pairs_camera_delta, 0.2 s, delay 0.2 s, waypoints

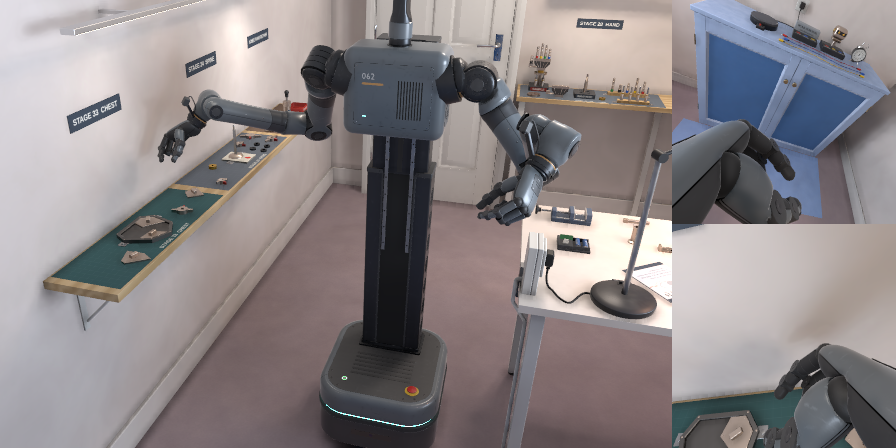R -530 -209 1957, -20 94 -26, -80 0 60, 18, tips 16 22 124, 26 70 125, 6 44 75, -13 41 66. L 322 -29 1335, -80 42 43, -2 -73 69, 8, tips 16 -29 123, 25 -63 125, 6 -44 75, -13 -40 67. Base. Camera 887, 1 -89 -46

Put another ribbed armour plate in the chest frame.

R: position x=+16 y=-34 z=+25 rotation rx=-0.6 ry=-14.8 rz=-8.1 grip=+1 thumb thumb_x=+0 thumb_y=-1 thumb_z=+1 index index_x=+0 index_y=+0 index_z=+0 middle middle_x=+0 middle_y=+0 middle_z=+0 ring ring_x=+0 ring_y=+0 ring_z=-1 | L: position x=-1 y=+0 z=+0 thumb thumb_x=+0 thumb_y=-1 thumb_z=+0 index index_x=+0 index_y=+0 index_z=+0 middle middle_x=+0 middle_y=+0 middle_z=+0 ring ring_x=+0 ring_y=+0 ring_z=+0 | base forward=+0 left=+0 turn_left=+0.0
